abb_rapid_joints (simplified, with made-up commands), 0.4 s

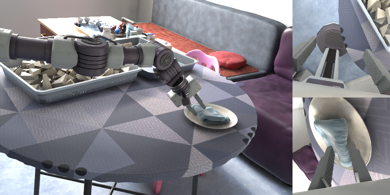R joints 70 77 -68 34 -46 -16 11, 435 -890 789, 32 -59 -74, -35 65 -67, 30. L joints 157 2 -124 111 -34 53 -155, 378 -14 1018, 0 0 -100, 0 -100 0, 104. Torso joints 556. Camera -692 -863 1347, 89 14 -43, 20 -98 10
T_ROB_R: MoveAbsJ [70.0,76.5,-68.0,34.5,-46.2,-15.9,10.9], v10, fine, tool0;
T_ROB_R: g_MoveTo 30.4;
T_ROB_L: MoveAbsJ [157.5,2.3,-124.2,110.7,-34.1,52.9,-155.0], v10, fine, tool0;
T_ROB_L: g_MoveTo 104.0;
Set_torso [555.9];

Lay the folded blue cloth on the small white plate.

T_ROB_R: MoveAbsJ [74.4,82.8,-64.0,46.7,-55.7,-23.2,14.1], v150, fine, tool0;
T_ROB_R: g_MoveTo 58.3;
